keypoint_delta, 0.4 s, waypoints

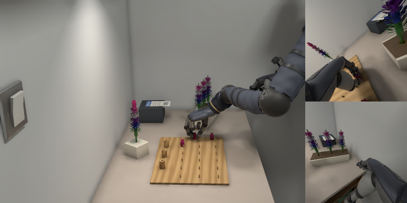R 441 548 1706, -45 86 -22, -49 -3 87, 96, tips 15 -12 123, 21 106 124, 4 106 125, -13 107 122, -28 104 102. L 143 623 1494, -16 99 3, 97 16 -17, 8, tips 16 -36 124, 23 -59 125, 7 -59 125, -10 -40 60, -21 -40 53. Camera 652, -1 30 95, 100 5 0

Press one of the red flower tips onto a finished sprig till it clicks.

R500500500500500500500500500t500500500i500500500 L503452505493499500508501498t501486495i499506498m499507497r500499497l500499499
